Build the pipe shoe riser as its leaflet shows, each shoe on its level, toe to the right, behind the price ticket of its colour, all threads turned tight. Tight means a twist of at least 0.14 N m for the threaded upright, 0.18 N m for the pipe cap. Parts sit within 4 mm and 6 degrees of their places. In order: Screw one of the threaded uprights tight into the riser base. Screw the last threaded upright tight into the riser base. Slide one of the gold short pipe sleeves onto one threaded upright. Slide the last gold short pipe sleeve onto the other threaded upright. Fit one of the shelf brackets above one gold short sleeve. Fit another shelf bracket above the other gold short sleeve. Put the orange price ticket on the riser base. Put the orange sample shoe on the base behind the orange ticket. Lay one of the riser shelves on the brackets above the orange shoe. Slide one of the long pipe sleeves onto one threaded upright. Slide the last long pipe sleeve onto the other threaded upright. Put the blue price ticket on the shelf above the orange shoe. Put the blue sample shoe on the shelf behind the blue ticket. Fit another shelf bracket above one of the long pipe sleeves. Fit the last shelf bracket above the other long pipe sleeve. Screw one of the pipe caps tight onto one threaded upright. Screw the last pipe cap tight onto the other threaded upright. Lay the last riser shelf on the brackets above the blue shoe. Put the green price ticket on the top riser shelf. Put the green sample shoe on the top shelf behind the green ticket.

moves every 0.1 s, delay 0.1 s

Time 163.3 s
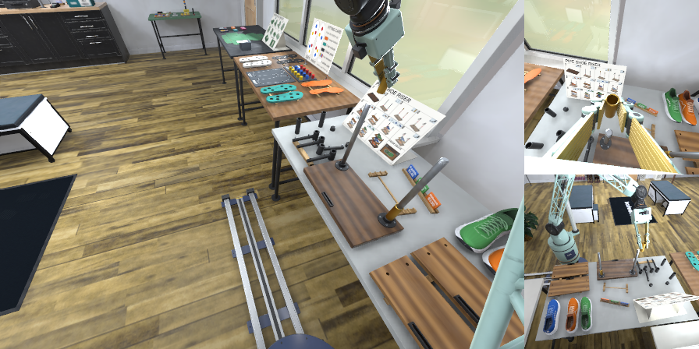C547 R608564427565571526535501406027e551457297 E537548

R497504497
hold
hold
hold
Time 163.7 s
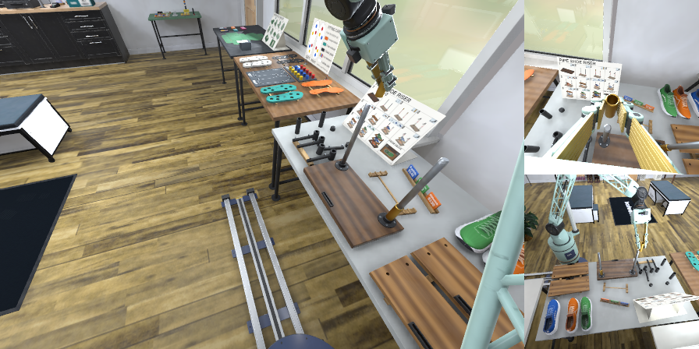C547 R606565425567571522531500405027e549458298 E537548

R500499500500501500500
hold
hold
hold
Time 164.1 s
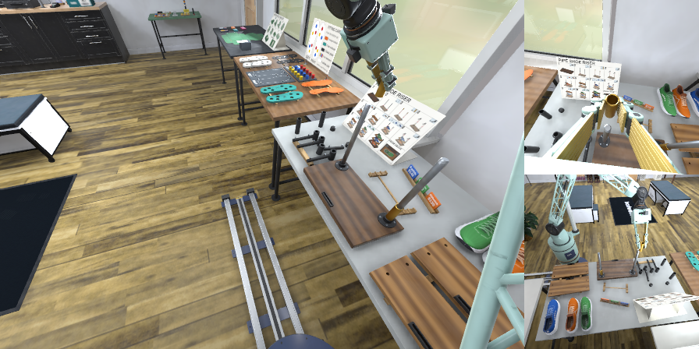C547 R607565425567571522530500405027e549458299 E537548

hold
R490502497
R481505494
R479507494
R485510495
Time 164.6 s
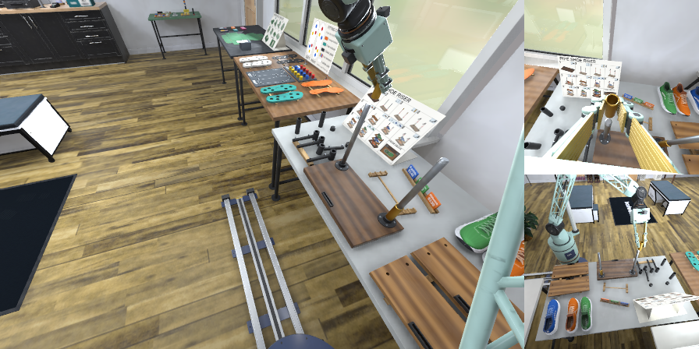C547 R602567424567571522531501405027e548458298 E537548

R493512498499500501500
R497512499
R500513500
R500515500
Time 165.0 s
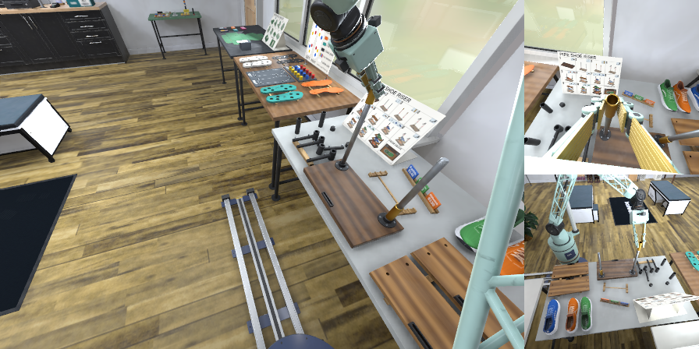C547 R599572423567571522531500405027e546458299 E537548

R500523500
R499532500
R500540500
R499545500
